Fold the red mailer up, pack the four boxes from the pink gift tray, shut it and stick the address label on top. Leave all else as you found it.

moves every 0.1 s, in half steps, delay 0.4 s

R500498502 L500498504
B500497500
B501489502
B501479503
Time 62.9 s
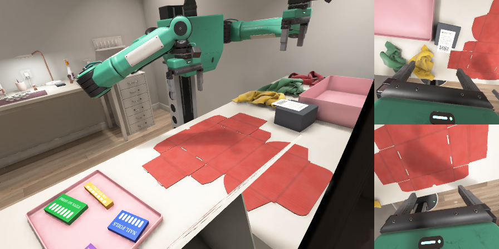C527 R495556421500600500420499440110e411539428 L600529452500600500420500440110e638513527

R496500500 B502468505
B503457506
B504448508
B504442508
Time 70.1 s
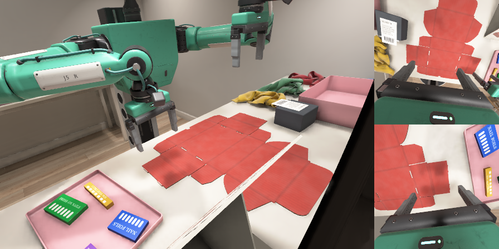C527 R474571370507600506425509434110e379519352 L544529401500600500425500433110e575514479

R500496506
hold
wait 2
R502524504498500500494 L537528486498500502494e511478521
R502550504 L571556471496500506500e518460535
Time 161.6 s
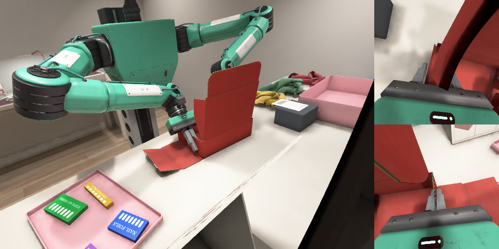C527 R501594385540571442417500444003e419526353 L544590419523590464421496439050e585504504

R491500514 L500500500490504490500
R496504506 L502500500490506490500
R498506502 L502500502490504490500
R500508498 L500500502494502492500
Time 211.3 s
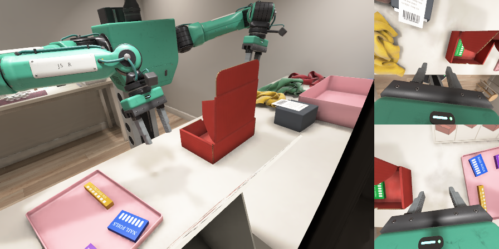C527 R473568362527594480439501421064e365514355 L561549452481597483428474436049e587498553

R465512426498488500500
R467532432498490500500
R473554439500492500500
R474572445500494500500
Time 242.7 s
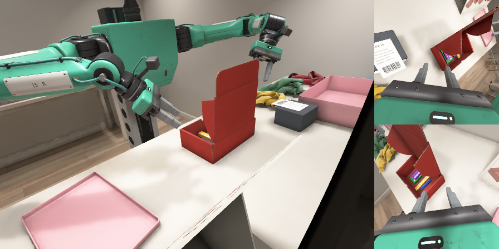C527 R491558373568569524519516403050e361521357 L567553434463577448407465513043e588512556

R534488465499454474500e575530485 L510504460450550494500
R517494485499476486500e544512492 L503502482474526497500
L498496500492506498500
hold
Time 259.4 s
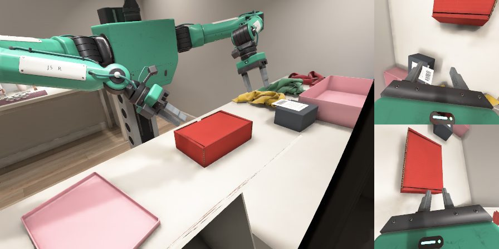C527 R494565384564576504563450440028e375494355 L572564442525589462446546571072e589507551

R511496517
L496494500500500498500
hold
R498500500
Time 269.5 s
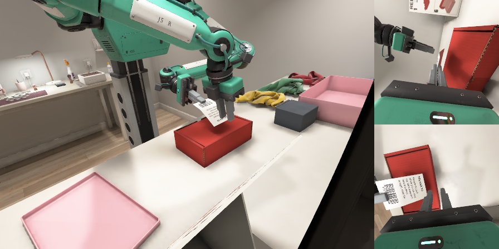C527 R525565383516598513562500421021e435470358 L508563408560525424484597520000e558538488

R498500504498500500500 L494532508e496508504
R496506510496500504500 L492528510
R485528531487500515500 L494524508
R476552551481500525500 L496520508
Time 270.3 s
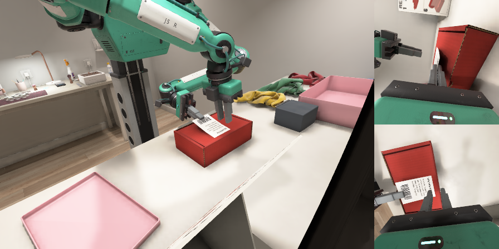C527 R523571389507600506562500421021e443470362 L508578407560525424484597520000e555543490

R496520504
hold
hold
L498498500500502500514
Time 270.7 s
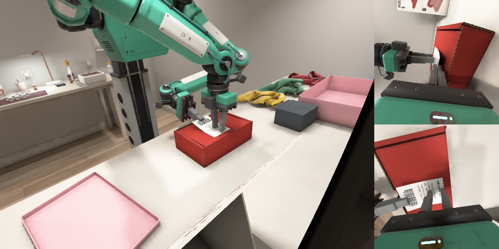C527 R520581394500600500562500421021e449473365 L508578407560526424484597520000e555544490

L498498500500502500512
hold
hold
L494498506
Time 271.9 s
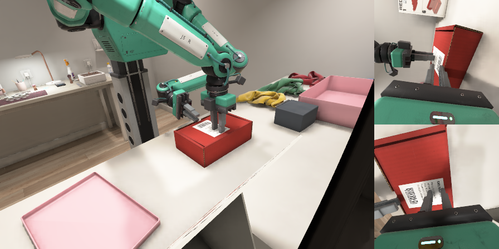C527 R520581394501600500562499421021e450473365 L502577416559527424484596521012e553548494

R489524514 L564478583500520500500
R498526506 L561486567500520500500
R500514502 L533494533
R498500502
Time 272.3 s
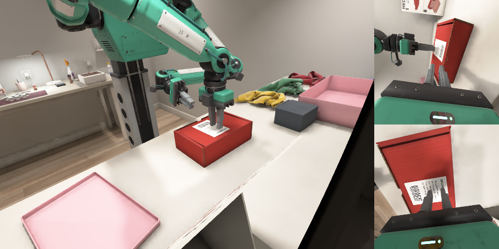C527 R517579397501600500562500421021e449471365 L502569432555531422482595525012e555554516

R496484502
R485476517
R464480544e498474502
R460500552e500498500
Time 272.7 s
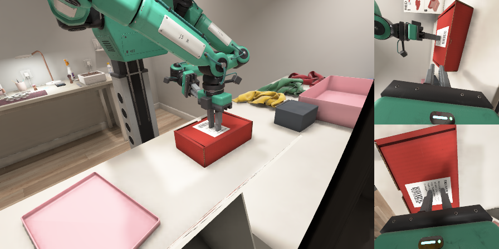C527 R517581397501600500562499421021e449472365 L510568441548531418484595527012e565546529

R475522531e498534496
R492528508e496546494
Re496528496
R498498500
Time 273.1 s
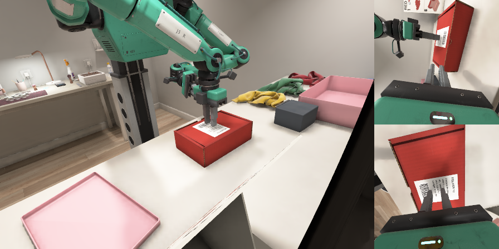C527 R512579404501600500562500421021e448469365 L510568441548531418484595526012e565546529

R496482502
R492474508
R485480517 L498498502
R483502519
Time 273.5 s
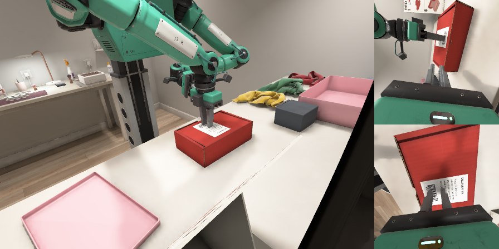C527 R511582405501600500562500421021e447474364 L510568441548531418484595527012e565546529

R489522514
R496526506
R498516502
hold
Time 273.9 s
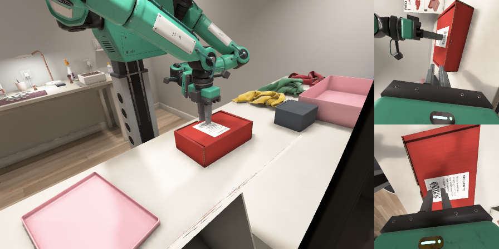C527 R509579408501600500562500421021e446472363 L510568441548531418484595527012e565546529

hold
hold
hold
L500500500
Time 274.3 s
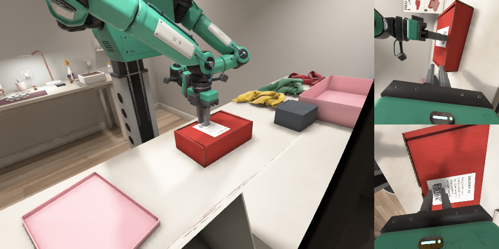C527 R509582409501600500562499421021e447474363 L510568441548531418484595526012e565546529

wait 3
R500478500500500502539 L500498500500500498540
R500450498e494466500 L500498500500500498540
R500432496502500500500e486454497 L498498502500500500533
R494432496502500498500
R481434485502500496500
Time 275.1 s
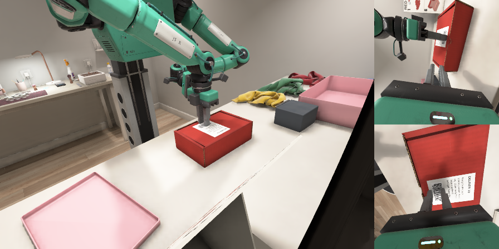C527 R508582409501600500562500421025e447474363 L511568441548531418484595527015e565546529

R465436472504500492500
R448438456509500488500
R430438445513500487500e368478460
R415440434515500485500e337484463
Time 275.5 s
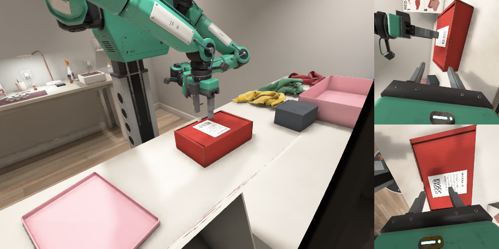C527 R508569408501600501562500421060e441464362 L511568441548531418484595527059e565546529

R411444432515500483500e327496474
R440466455511500488500e384504489
R477488485504500496500
hold
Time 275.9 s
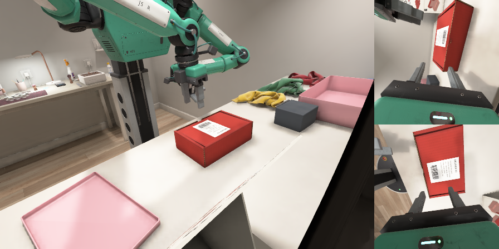C527 R497556398510599507562500421060e414459354 L511568441548531418484595527059e565546529

L504500502
hold
R496498502
L496498502
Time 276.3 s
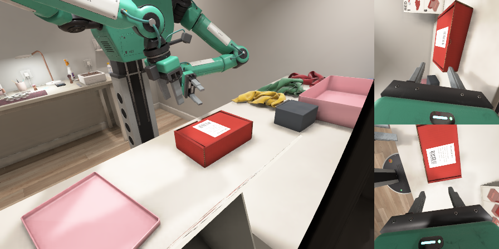C527 R487550390517598513562500421060e399459352 L510568441548531418485595527059e565546529

R498498502 L496498504
hold
L498498502
R498498502
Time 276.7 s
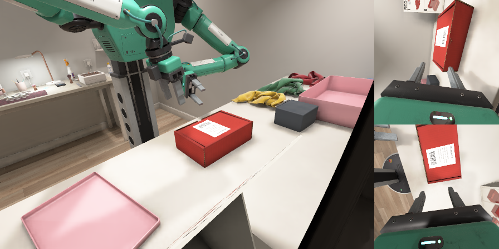C527 R487550390517598513562500421060e399459352 L510568441548531418484595527059e565546529

hold
hold
hold
hold
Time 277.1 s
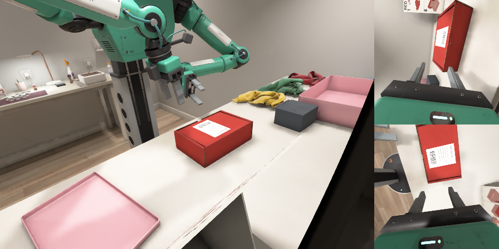C527 R487550390517598513562500421060e399459352 L510568441548531418484595527059e565547529

hold
hold
hold
hold
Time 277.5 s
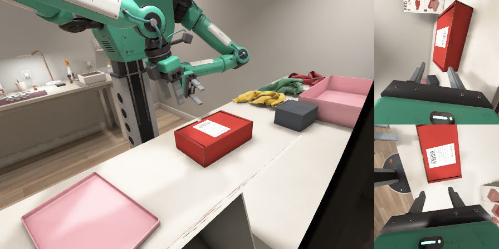C527 R487550390517598513562500421060e398459352 L510568441548531418484595527059e565547529

hold
hold
hold
hold
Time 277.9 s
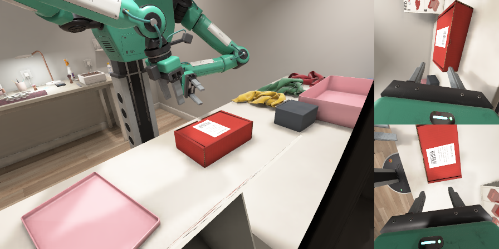C527 R487550390517598513562500421060e398459352 L510568441548531418484595527059e565547529

done
